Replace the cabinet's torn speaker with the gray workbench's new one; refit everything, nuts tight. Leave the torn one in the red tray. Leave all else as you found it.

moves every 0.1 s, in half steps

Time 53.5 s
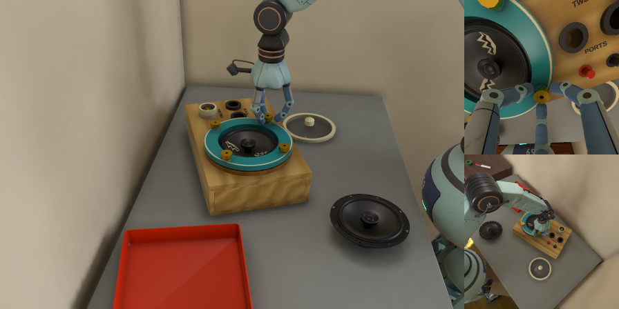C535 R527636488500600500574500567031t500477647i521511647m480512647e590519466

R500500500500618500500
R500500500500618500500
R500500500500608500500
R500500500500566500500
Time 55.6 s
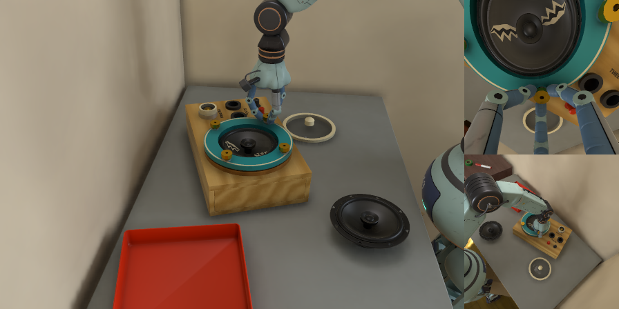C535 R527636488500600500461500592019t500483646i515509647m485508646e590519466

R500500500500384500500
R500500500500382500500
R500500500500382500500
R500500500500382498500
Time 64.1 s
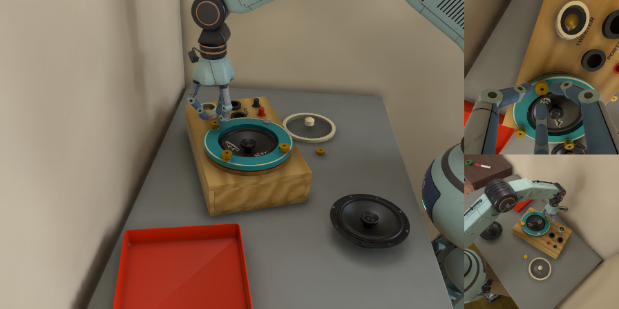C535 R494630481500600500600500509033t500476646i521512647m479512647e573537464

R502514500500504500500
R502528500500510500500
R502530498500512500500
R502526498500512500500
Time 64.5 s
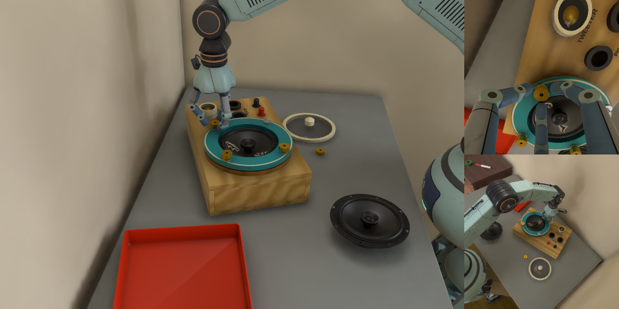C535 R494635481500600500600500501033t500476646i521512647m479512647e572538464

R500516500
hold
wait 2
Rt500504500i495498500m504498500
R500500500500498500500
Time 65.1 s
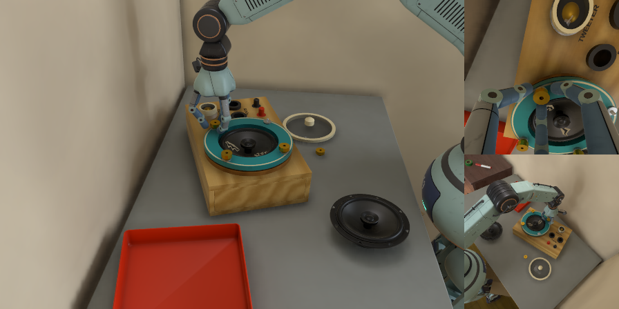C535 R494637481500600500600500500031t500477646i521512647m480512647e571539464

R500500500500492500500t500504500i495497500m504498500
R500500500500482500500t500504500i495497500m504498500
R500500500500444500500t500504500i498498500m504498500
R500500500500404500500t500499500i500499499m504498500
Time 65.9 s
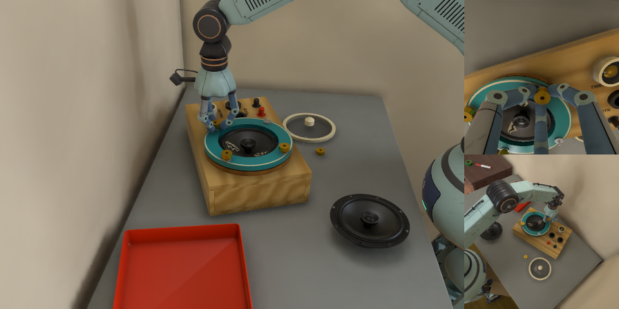C535 R495637481500600500547500588019t500483646i515510647m485507646e571539464

R500498500500382500500i482488490m516493491
R500498500500380500500
R500498500498384500500m517494491
R500498498498384500500
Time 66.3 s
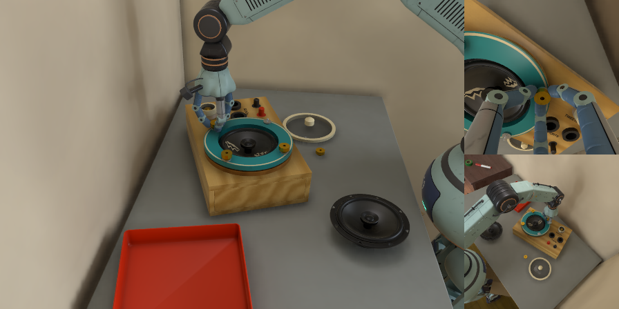C535 R495637481500600500460500592018t500484646i515511647m485506646e571539464

R498498498500382500500
R500498498500380500500
R500498498500382500500
R500498498500386500500
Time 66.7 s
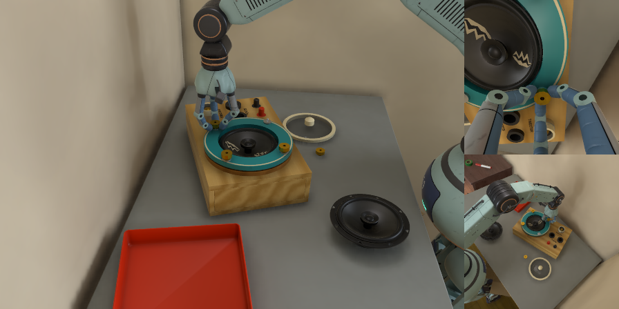C535 R494637481500600500404500526018t500484646i514511647m485506646e571539464

R500498496500384500500
R500498496500380500500i484487490m517495491
R500498496500382500500
R502498496500382500500
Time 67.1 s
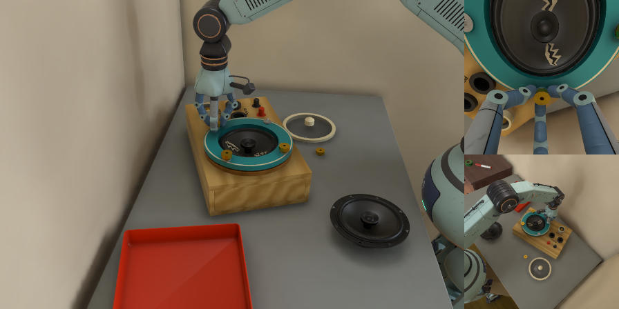C535 R494637481500600500419500441018t500483646i514510647m485506646e571539464

R502498496500384500500m518496491
R502498498500382500500
R502498498500382500500
R502498498502382500500
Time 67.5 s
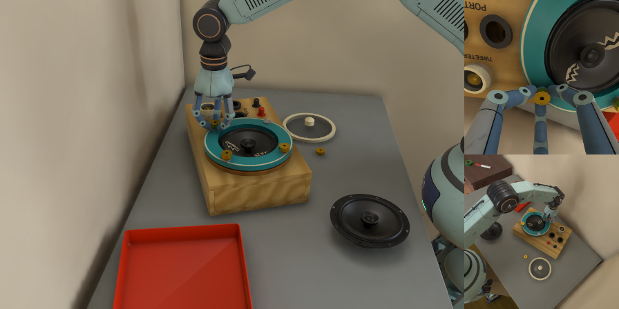C535 R494637481500600500494500400018t500483646i514510647m485507646e571539464

R502498498502382500500
R502498498500384500500
R502498498500384500500
R502498500500390500500
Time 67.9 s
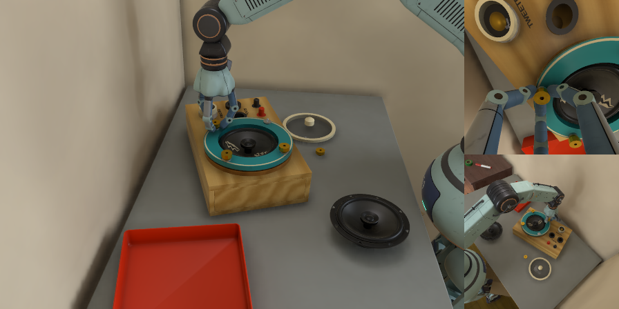C535 R494637481500600500574500433018t500483646i515510647m485507646e571539464

R502498500500432500500
R502498500500478500500
Rt500510495i486489491m515498493
R502498500500500500500t500511495i484488490m517497492
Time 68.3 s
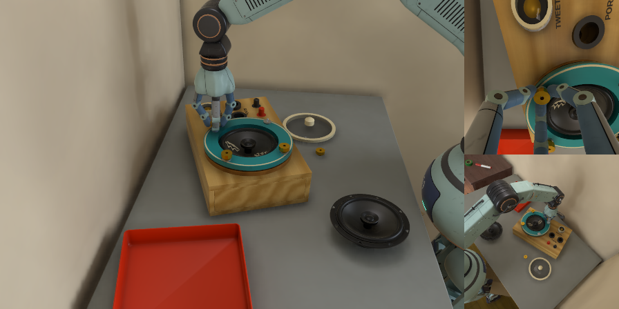C535 R494637481500600500591500458018t500483646i515509647m485507646e571539464

Rt500509496i487491493m513496494
R502498500500504500500t500503499i495497498m504499498
R502498500500516500500t500499500i501501500m499500500
R502500500500556500500t500497500i502502500m497502500
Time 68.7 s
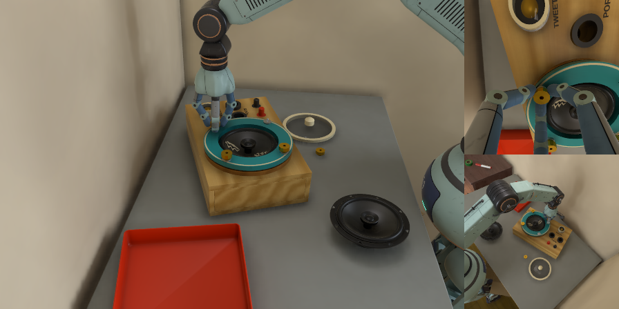C535 R494636481500600500589500454020t500481647i516510647m485507646e571539464

R502500502500596500500t500496500i503503500m496502500
R500500502500616500500m497502500
R500500500500618500500t500499499i502501500
R500500498500616500500i502500499m498502500
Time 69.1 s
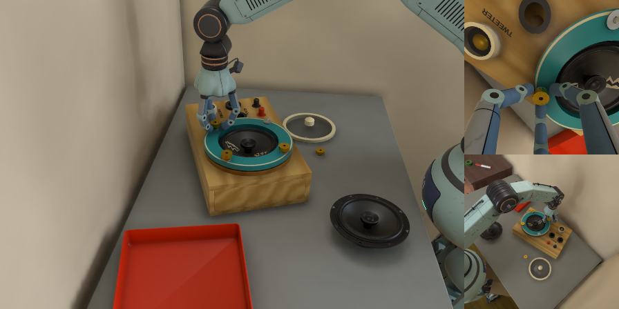C535 R495637481500600500529500404028t500478646i519512647m481509646e572539464

R500498500500618500500t500499500
R500500500500618500500i501500500
R500500500500616500500m499501500
R500500500498618500500
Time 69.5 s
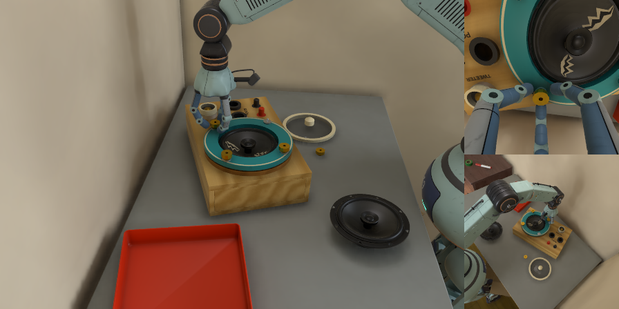C535 R495636481500600500443500418030t500477646i520512647m480511646e571538464

R500500500498620500500m500501500
R500500500500618500500
R500500500500618500500
R500500500500616500500
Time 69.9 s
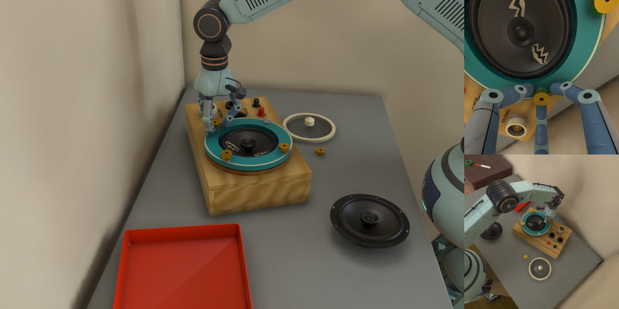C535 R495636481500600500400500493031t500477646i520512647m480511646e572538464

R500500500500618500500
R500500500500616500500
R500498500500616500500
R500498500500618500500
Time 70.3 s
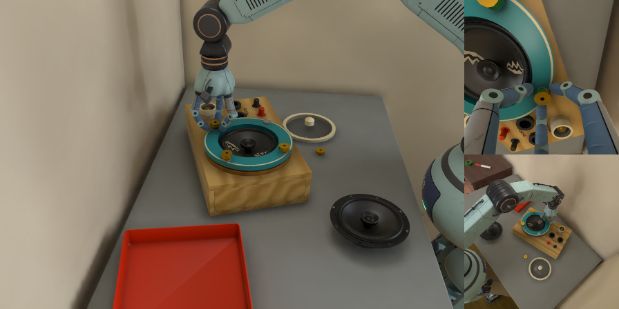C535 R495636481500600500433500574031t500477646i520512647m480511646e571539464

R500500500500618500500
R500500500500620500500
R500500500500618500500
R500500500500616500500
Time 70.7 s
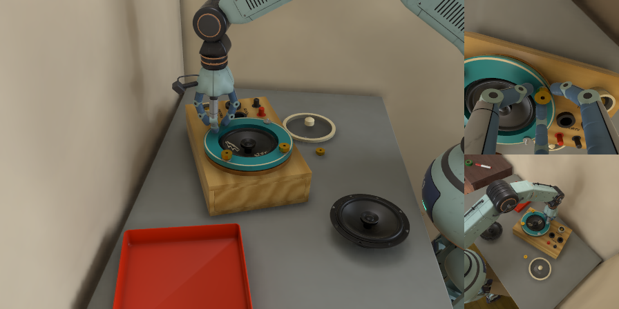C535 R495636481500600500516500599031t500477646i520512647m480511646e571539464

R500500500500616500500
R500500500500618500500
R500500500500618500500
R500500500500616500500
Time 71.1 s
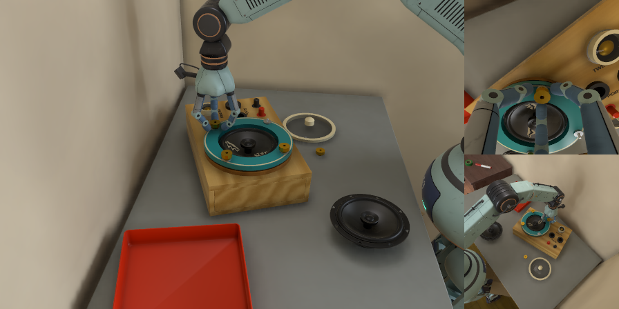C535 R495636481500600500587500549031t500477646i520512647m480511646e571539464

R500500500502608500500
R500500500502568500500
R500500500500522500500
hold
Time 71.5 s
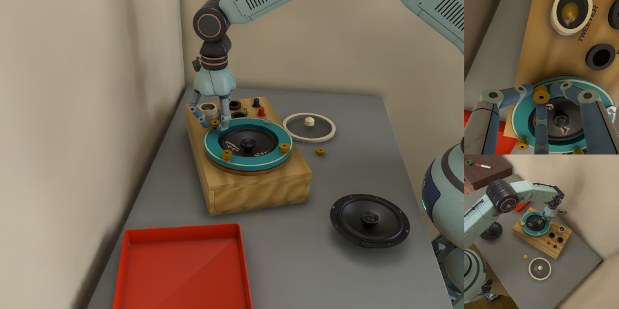C535 R495636481500600500600500499031t500477646i520512647m480511646e571539464

hold
Rt500504500i496497500m504498500
R500500500500498500500
R500500500500492500500t500504500i495497500
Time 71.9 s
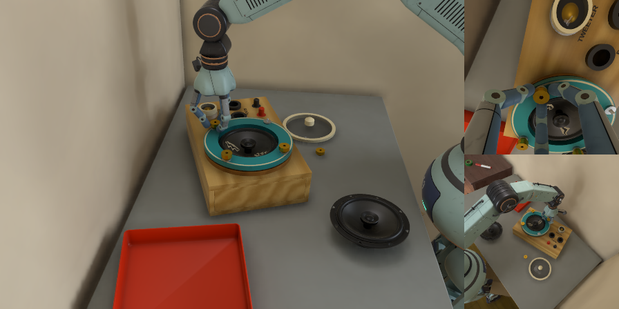C535 R494636481500600500600500501024t500480647i517510647m483510646e571539464

R500500500500480500500t500499500i495497500m504498500
R500500500500444500500t500499500i499499500
R500500500500404500500m504498500
R500500500500386500500t500503499i496497498m502499499
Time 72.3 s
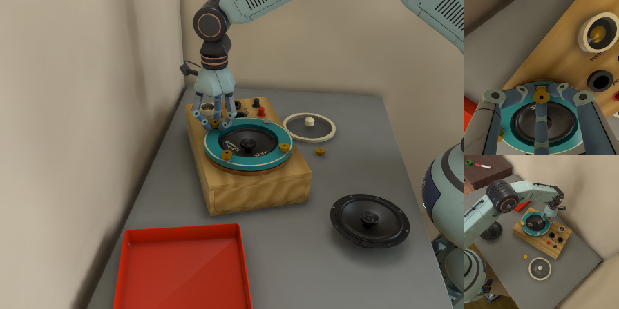C535 R495636481500600500586500551022t500479647i516510648m485508647e571539464

R498500500500384500500t500506497i490494495m507497496
R498498500500382500500t500510496i486491493m511494494
R498498498500384500500i486490493m512494494
R500498498500382500500
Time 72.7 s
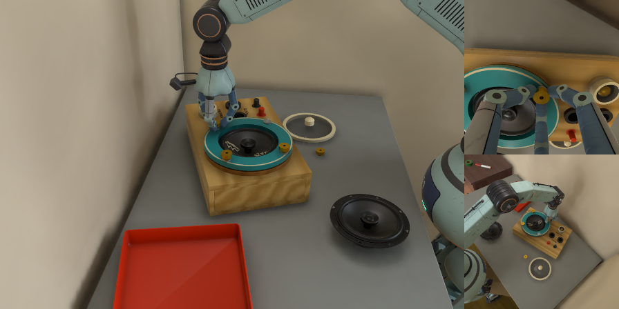C535 R494636481500600501514499599019t500482645i513511647m486508646e571539464

R500498498498384500500i488489493
R500498498498384500500
R500498498500382500500
R500498496500384500500
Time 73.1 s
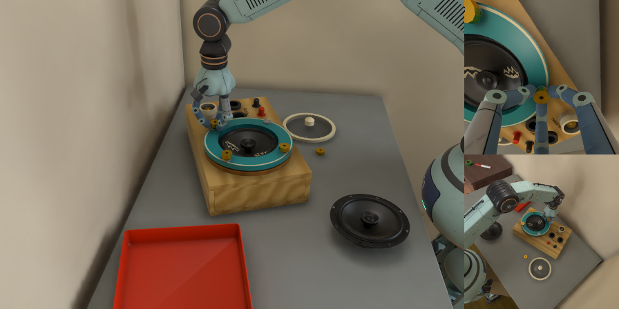C535 R494636481500600500433500574019t500482646i514511647m486508646e571539464

R502498496500382500500
R502498498500380500500
R502498498500382498500
R502498498500382498500
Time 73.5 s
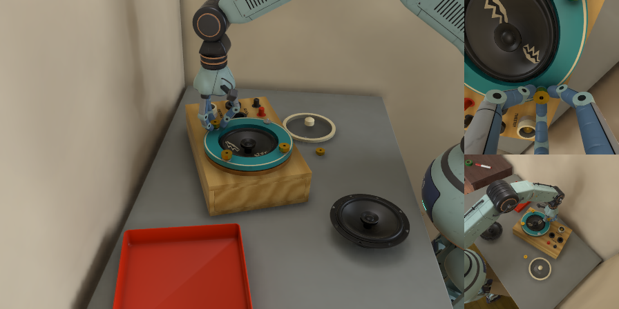C535 R494636481500600500400500493019t500482646i513510647m485508646e571539464

R502498498500382500500
R502498498500382500500
R504498498500384500500
R502498498500382500500
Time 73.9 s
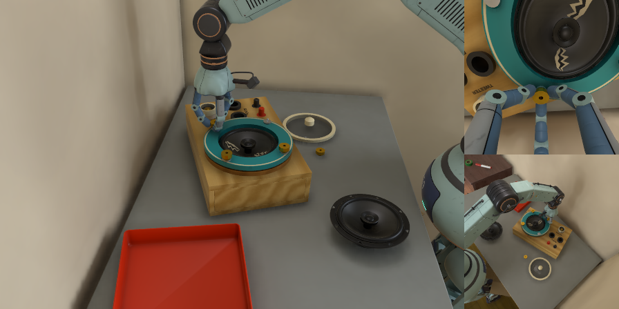C535 R494636481500600500443500418018t500482646i513510647m485508646e572538464

R502498500500384500500
R502498500500384500500
R502498500500384500500
R502498500502382500500
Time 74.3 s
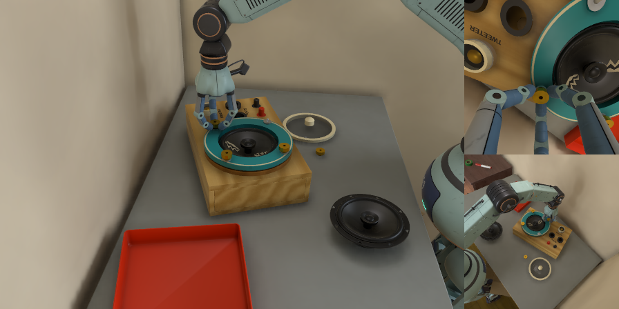C535 R494636481500600500528500404018t500481646i513510647m485507646e572539464

R502498500502384500500
R500498500500384500500
R500498502500390500500
R500498502500430500500
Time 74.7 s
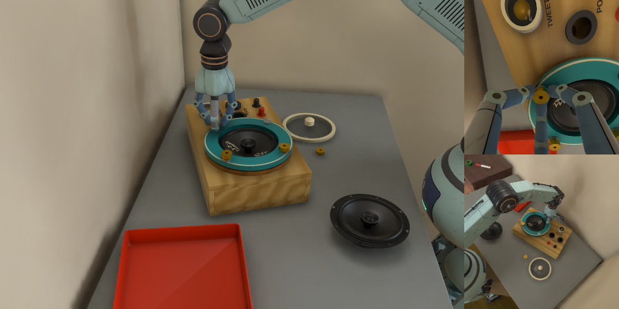C535 R495636481500600500589500455018t500481646i513510647m486507646e572538464

R500498500500478500500
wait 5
R498496500
hold
Ri489489492m511495494
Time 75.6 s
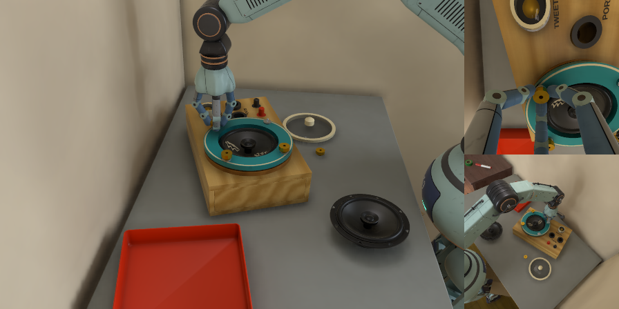C535 R494636481500600500591500458018t500481646i514510647m486508646e571539464

hold
Rt500506498i491492495m508496496
R500498500500504500500t500502499i497497498m503498498
R500498502500516500500t500499500i500501500m499500500
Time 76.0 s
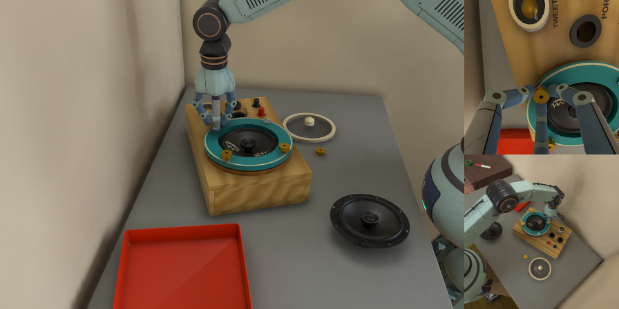C535 R494636481500600500589500455020t500481646i515510647m486508646e571538464

R500498502500554500500t500497500i502502500m497501500
R500498500500596500500t500496500i503502500m496502500
R500500500500612500500
R500500500500618500500t500499500i504502500m497501500
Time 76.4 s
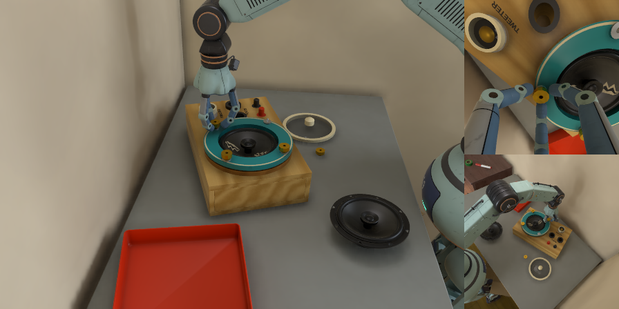C535 R494636481500600500540500408028t500477646i518512647m482510646e572538464

R500500500500620500500m498501500
R500500500500618500500i502500499
R500500500500616500500m499501500
R500500500500618500500
